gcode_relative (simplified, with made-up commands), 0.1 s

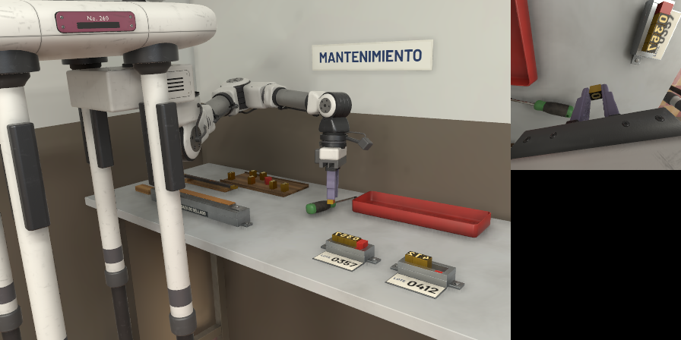R 548 -224 94, -12 -4 -99, -89 -45 12, 21. Base. Camera -375 -974 476, 64 72 -25, 74 -67 -5

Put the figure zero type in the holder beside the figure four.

G91 G1 X-7.1 Y-26.3 Z-0.1 A-0.2 B0.4 C-2.0 S0.0
